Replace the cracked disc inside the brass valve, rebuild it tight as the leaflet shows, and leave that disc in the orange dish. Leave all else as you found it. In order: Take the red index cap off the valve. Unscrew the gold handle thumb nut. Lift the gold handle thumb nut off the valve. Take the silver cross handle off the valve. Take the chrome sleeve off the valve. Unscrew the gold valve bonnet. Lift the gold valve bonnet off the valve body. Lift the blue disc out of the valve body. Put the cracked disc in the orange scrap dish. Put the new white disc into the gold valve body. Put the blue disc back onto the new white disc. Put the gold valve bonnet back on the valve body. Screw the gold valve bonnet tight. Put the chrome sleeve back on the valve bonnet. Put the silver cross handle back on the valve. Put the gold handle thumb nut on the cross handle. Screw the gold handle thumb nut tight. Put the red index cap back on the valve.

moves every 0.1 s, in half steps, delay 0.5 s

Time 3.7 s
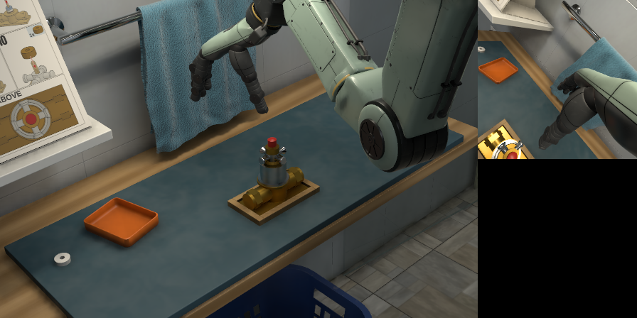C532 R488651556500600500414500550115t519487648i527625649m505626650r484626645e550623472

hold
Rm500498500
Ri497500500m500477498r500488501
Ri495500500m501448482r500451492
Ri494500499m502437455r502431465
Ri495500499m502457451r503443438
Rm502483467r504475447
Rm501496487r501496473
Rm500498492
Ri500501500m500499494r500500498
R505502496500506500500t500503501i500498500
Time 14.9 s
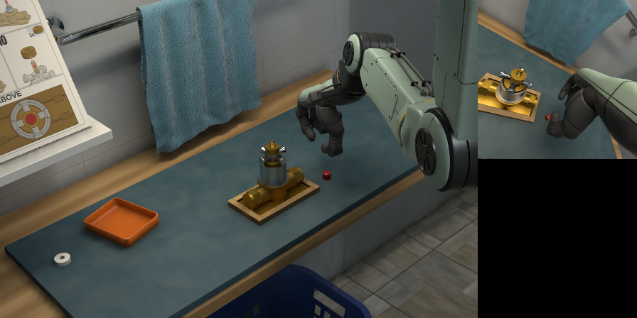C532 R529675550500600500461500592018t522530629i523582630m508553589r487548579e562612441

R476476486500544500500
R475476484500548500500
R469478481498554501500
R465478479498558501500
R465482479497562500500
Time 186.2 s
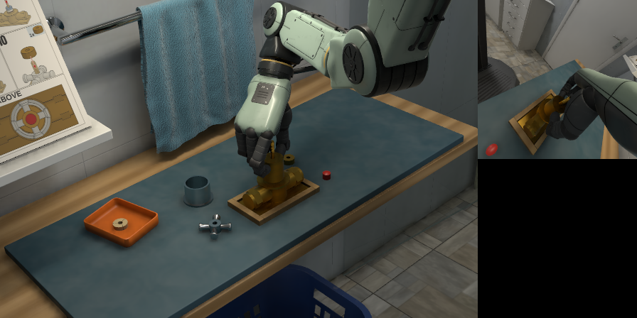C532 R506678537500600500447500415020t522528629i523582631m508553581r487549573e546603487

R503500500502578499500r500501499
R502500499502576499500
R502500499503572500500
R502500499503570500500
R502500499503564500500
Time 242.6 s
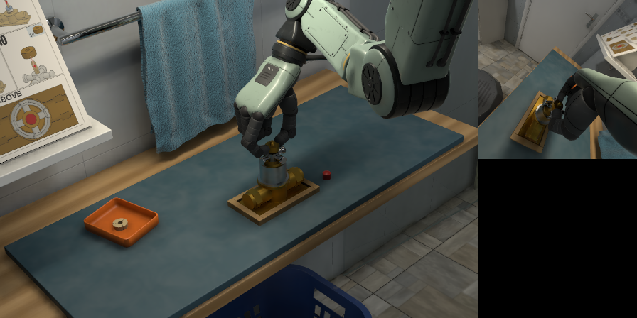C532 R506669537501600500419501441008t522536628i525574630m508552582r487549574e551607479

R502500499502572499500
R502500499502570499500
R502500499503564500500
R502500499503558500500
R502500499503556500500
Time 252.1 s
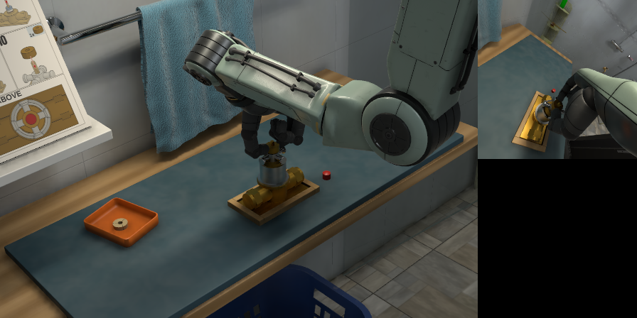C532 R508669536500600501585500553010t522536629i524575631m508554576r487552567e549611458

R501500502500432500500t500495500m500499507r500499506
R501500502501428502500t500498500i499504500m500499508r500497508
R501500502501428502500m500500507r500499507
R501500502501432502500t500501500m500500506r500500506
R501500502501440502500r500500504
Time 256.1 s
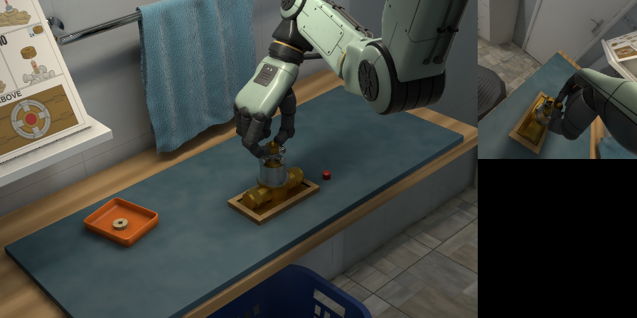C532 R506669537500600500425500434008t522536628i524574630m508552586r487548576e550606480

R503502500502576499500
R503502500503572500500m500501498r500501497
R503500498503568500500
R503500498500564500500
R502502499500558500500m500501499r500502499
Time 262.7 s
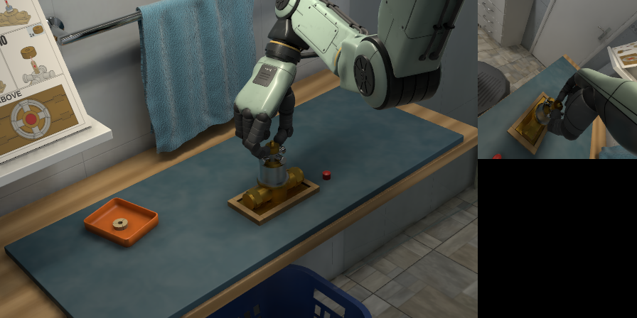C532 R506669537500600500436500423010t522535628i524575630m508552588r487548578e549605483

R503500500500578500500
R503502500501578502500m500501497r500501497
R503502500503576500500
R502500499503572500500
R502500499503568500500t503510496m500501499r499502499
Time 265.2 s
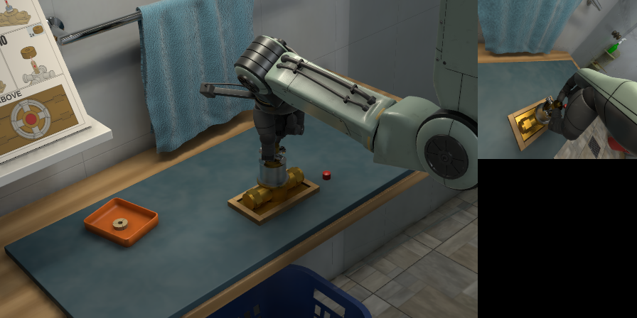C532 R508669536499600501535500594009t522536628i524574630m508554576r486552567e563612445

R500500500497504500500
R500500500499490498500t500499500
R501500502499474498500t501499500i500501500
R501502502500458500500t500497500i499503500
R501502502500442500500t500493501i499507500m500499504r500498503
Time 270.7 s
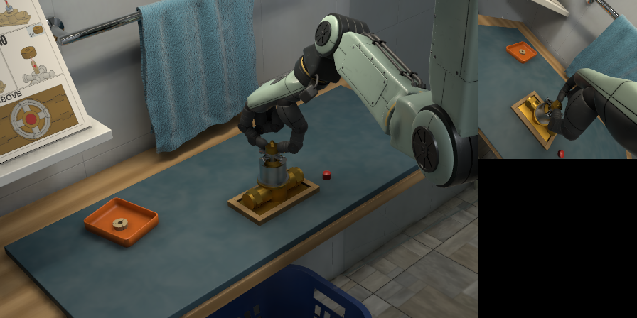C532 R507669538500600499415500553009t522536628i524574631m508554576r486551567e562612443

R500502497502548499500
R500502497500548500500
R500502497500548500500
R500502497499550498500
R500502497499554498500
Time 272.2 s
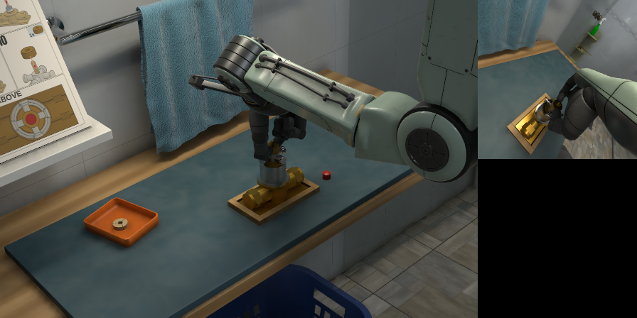C532 R508669536499600501560500580009t522536628i524575631m508554576r486551567e557612451

R500502500499474498500t500499500i500501500
R501500502500458500500t500497500i500503500
R501500502500442500500t500493500i499508499m500499504r500499504
R503500500500432500500t500495500i499506499m500498508r500498506
R503500500501428502500t500499500m500498509r500499507
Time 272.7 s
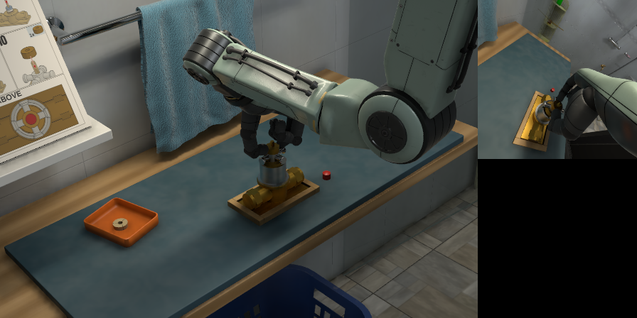C532 R508669536499600500585500552011t522535629i524576631m508554576r486551567e548611459

R501500502501428502500m500500507r500499507
R500500503501434502500m500500505r500499506
R500500503501440502500m500500504r500499504
R500500503501444502500
R498500501501448502500r500500501
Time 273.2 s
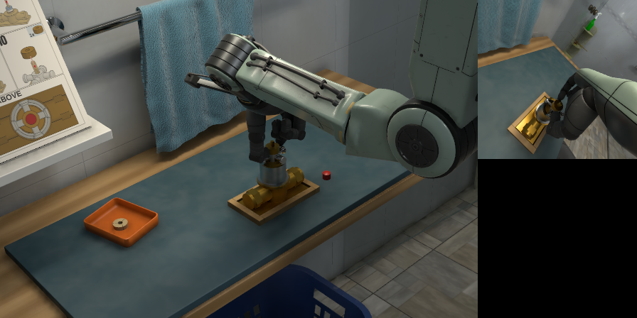C532 R508669536500600499555500584020t522529629i523583630m508553580r487550571e558612450

R500500500501450502500
R501498502501452502500
R500498503501452502500
R498500501501452502500
R498500501498452501500
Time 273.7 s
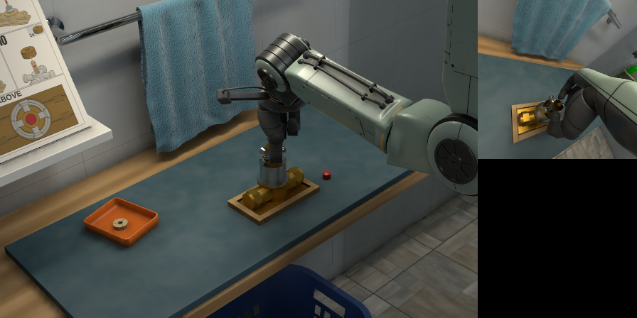C532 R508669537501600499496501600019t522530629i523583630m508552589r487549579e567612440

R500500503498452501500
R500500503500452500500
R498500501500450500500
R498500501500444500500
R498500501500440500500
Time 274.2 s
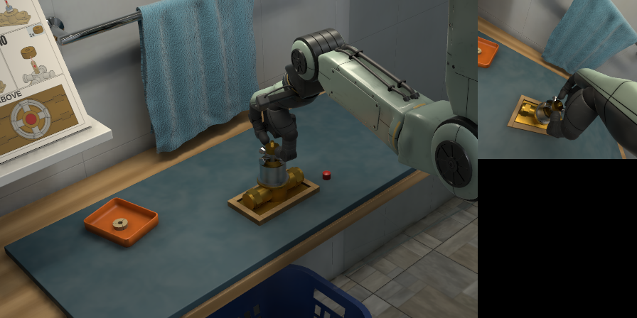C532 R508669537501600500455500589019t522530629i523583630m508552589r487549579e566611437

R498500501497436500500
R498500501497430500500
R497500500499426498500
R497500500499426498500
R497500500497426500500
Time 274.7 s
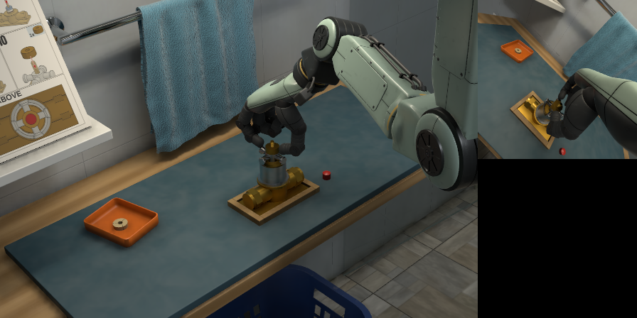C532 R507669537500600500415500553019t522530629i523583630m508552589r487549579e562612444

R499500498497424500500
R499500498499424498500t500504500i500496500
R499500498499426498500i500495500
R499500498498442497500t500504500
R499500498498462497500i500495500
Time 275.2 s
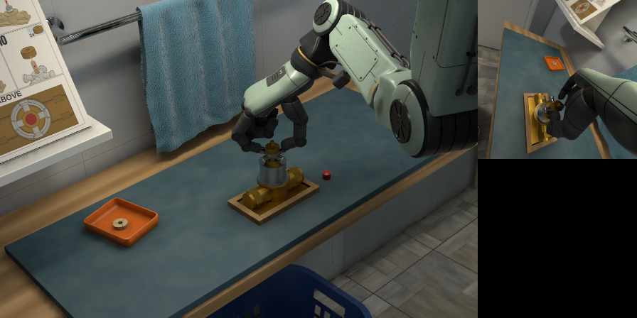C532 R506669537500600501401500489019t522530629i523583630m508552589r487549579e557611462

R499500498499480498500
R499498498499492498500t500498500i500495500
Rt500497500i500495500
Rt500500499i500499500
Rt501505498i501497498m500500498r500500499
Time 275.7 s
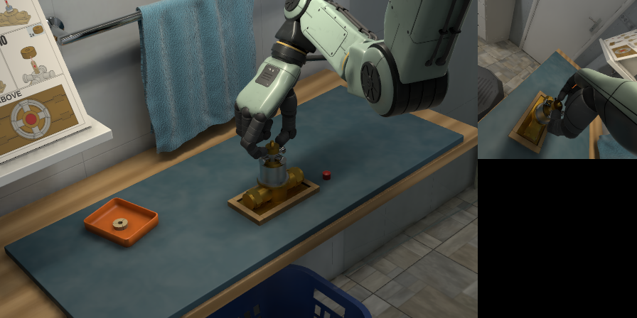C532 R506669537499600501429500429013t522534629i523579630m508552589r487549580e550606481

R501500502500514500500t501509497i501493496m500500496r500500496
R503500500500534500500t501510496i502491495
R503500500500554500500t501509497m500500496r500500496
R503500500500568500500t501510497i502489495m500500496r500500497
R503500500503576500500m500500496r500500497
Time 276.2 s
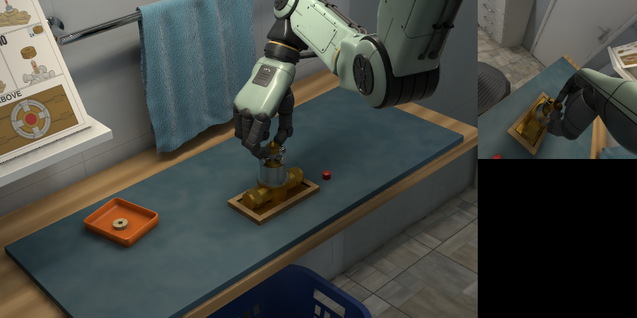C532 R506669537500600500437500423012t522532629i524574631m508552589r487549580e549605483

R503502500503578500500m500500496r500501497
R503502500500576500500m500500496r500501497
R504502499500576500500
R503502498501576502500m500501497r500501497
R503502498503574500500
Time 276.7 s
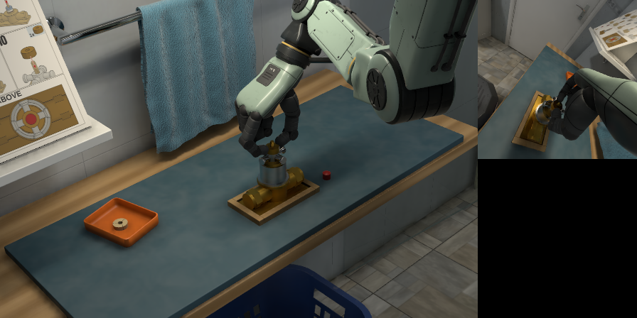C532 R506669537500600499416500446008t522536628i524574630m508552584r487549575e553608474

R503502498503568500500
R503502498500562500500m500501499r500501499
R502500499500558500500
R500500497503554500500
R500502497503550500500
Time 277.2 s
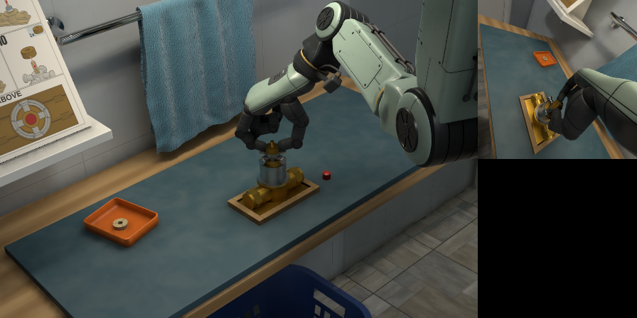C532 R507669538500600499403500523008t522536628i524574630m508552578r487550570e559612453

R500502497500548500500
R500502497500548500500
R500502497502548499500
R500502497502548499500
R500502497500548500500
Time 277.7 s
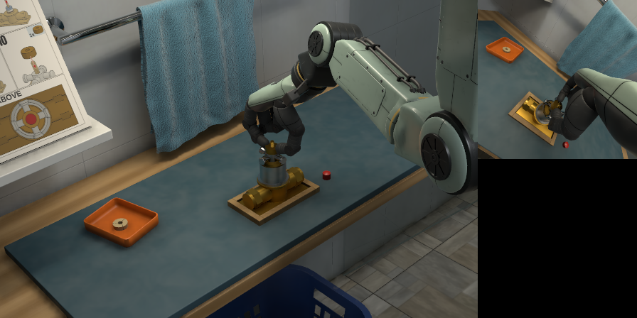C532 R507669537500600499432500573009t522536628i524574631m508554576r486551568e564612439

R500502497500548500500
R500500497499550498500
R500502497499554498500
R500502497499560498500
R499502496499564498500
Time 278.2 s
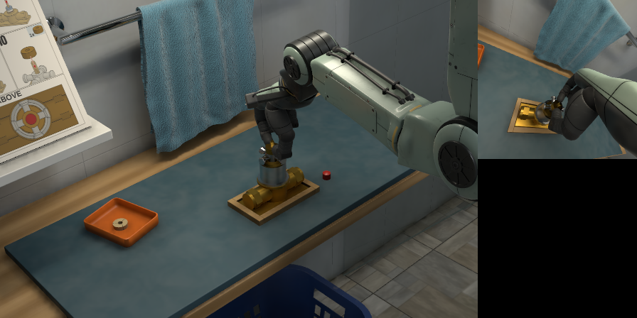C532 R508669537500600500472500596009t522536628i524574631m508554576r486551568e568611437

R498502497499568498500
R498502497499574498500
R498502497499576498500
R498502497499572498500t501507497i501491496
R499500498497550500500t500502499i500497499
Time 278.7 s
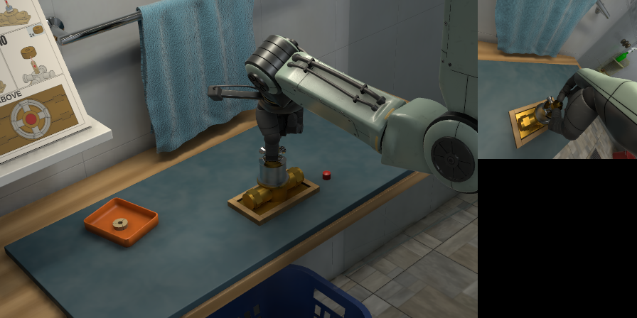C532 R508669537499600500523500597009t522536628i524574631m508554576r486551568e565612443

R499500498497524500500t500499500i500501500
R500500500499502498500
R500502500499488498500t500499500i500501500
R500502500500474500500t500499500
R501500502500460500500t500496500i499503499
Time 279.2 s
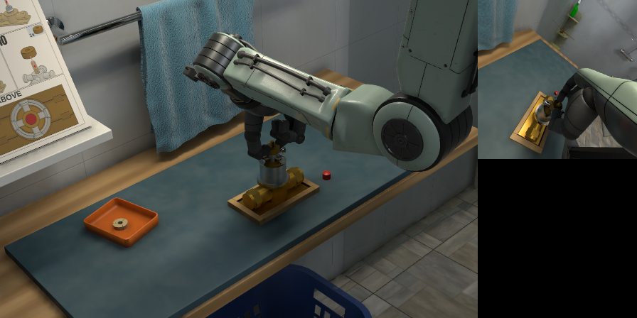C532 R508669536499600501580500560009t522536628i524574631m508554576r486551568e551611456

R501500502500444500500t500492500i499508499m500499504r500499503
R501500502500430500500m500499507r500498507
R501500502500428500500t501498500i500504500m500500507r500497508
R501500502501430502500t501502500m500500507r500499507
R501500502501434502500i500499500m500500506r500499505
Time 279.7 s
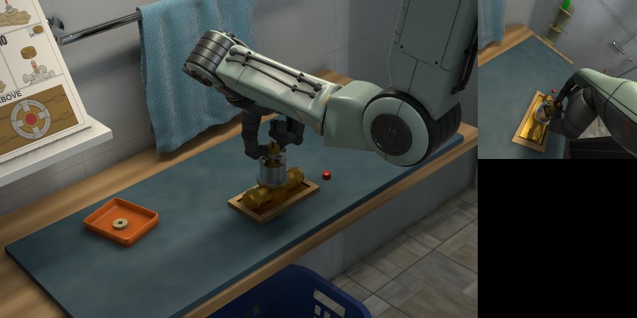C532 R508669536500600500580500560011t522535628i523576631m508554576r486551568e550611457

R501498502501440502500m500499505r500500503
R500498503501444502500
R500500503501448502500
R498500501500450503500
R498500501500452503500
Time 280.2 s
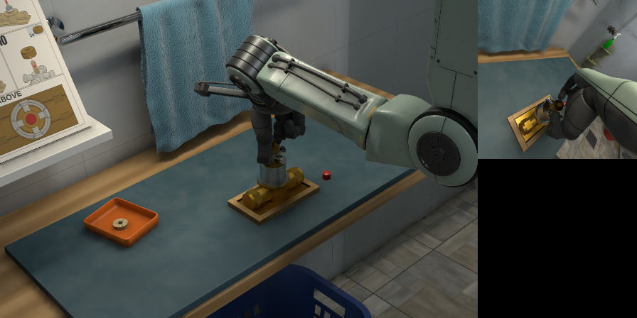C532 R508669536501600499530500596021t522528628i523584630m508553584r487549576e563612445

R500500503501452502500
R500500503501452502500
R500500503501452502500
R498500501500452500500
R498500501500452500500
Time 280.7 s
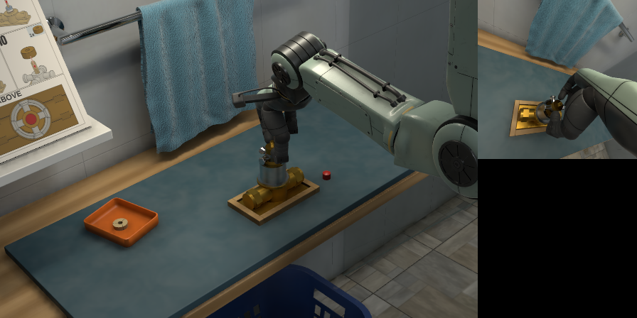C532 R508669537501600499481501598019t522530628i523583630m508552589r487548579e567611438

R500500500498450501500
R500500500497444500500
R498500501499440498500
R497500502500436500500
R498500501498430501500
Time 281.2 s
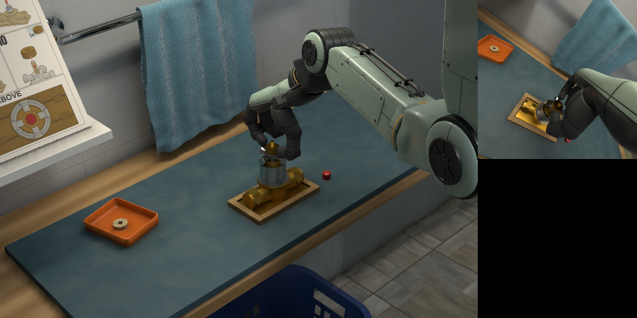C532 R507669537500600500435500576019t522530628i523583630m508552589r487548579e565612438

R497500500497426500500
R497500500499424498500
R497500500499424498500
R499500498499426498500
R499500498498426497500t500503500i501496500
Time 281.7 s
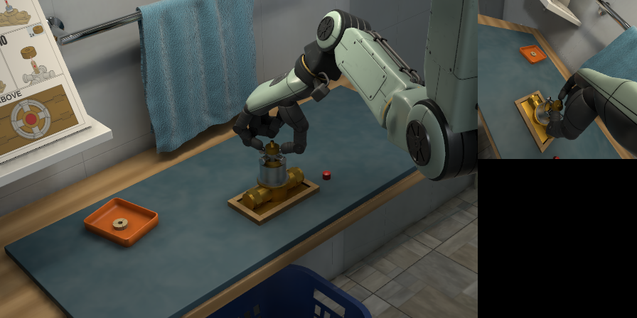C532 R507669537500600501405500531019t523530628i523583630m508552589r487548579e560612450

R499500498498426497500t500504500
R499498498499440498500i501496500
R499498498499462498500t500503500i500496500
R500500497498480497500i500496500
Rt500497500i500496500
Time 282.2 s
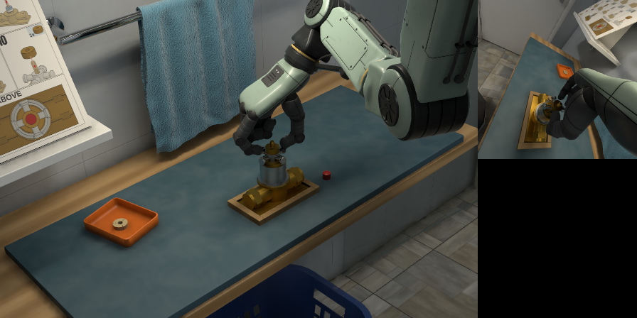C532 R506669537499600501408500461019t523530628i523583630m508552589r487548579e555609470

Rt500499500i500499500
R500500500500500500500t500505498i500496498m500500498r500500498
Rt500510497i501493496m500500496r500500496
Rt501511496i502490495
R500500500500514500500t502518492i504483491m500500496r500500497
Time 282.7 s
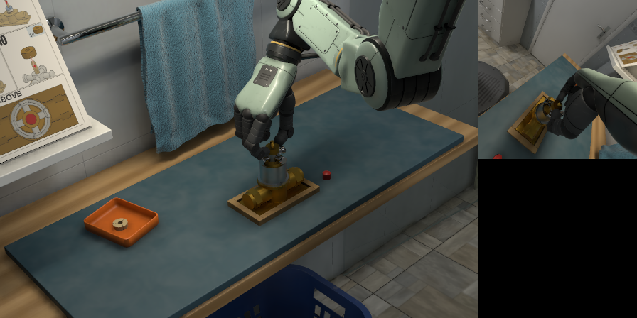C532 R506669537500600500436500423011t523534629i524576630m508552589r487548579e549605483

R500500500500534500500t503526487i505476485m500500496r500500497
R503500500500554500500i504476485m500500496r500500497
R503500500500568500500t505528485i503473483m500500496r500501497
R501500502500574500500t507528485m500500496r500501497
R501500502501576502500i505473483m500500496r500501497
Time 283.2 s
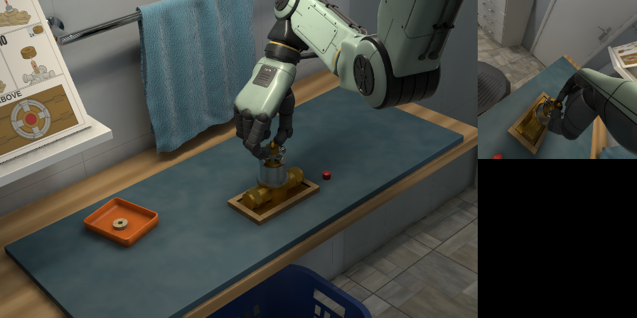C532 R506669537500600500437500423009t522535628i524575630m508552586r487549576e549605483

R501502502501578502500m500501497r500501497
R501502502500578500500
R503502500502576499500
R503502500503572500500t507528484m500501499r500501499
R503502500501566502500
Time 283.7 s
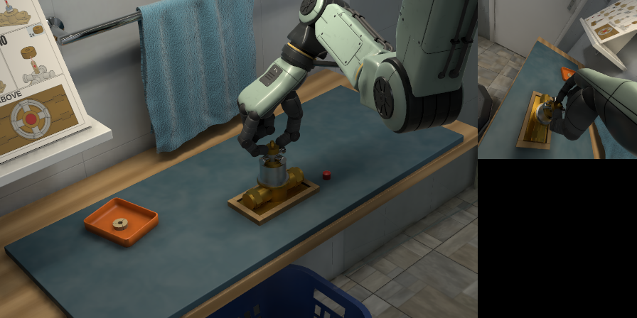C532 R506669537501600499406500465007t520537628i525574630m508552579r487549571e555609470

R503502500501558502500
R503502500502550499500
R502502499502544499500
R500502500500530500500
R500502500500514500500
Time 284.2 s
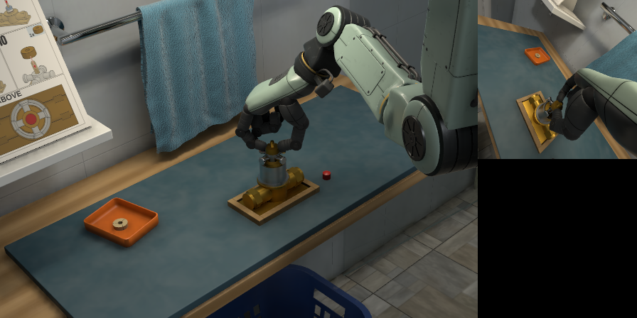C532 R507669537500600499407501536008t520537629i524574631m508554576r487551568e560612449

hold
hold
R501502502500512500500
R503502500500528500500
R502502499500540500500t508528484
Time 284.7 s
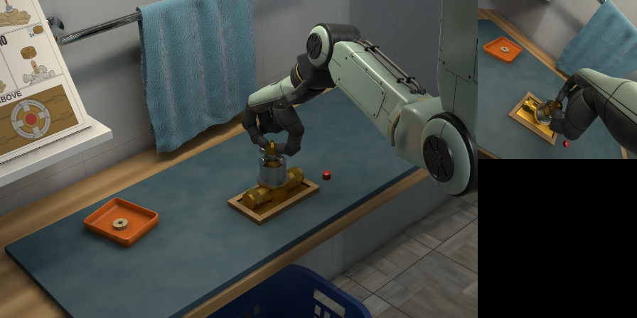C532 R507669537500600499432501573008t520537629i524574631m508554575r486551567e564612439

R502502499500546500500
R502502499500548500500
R502502499500548500500
R502502499500548500500
R502502499502550499500
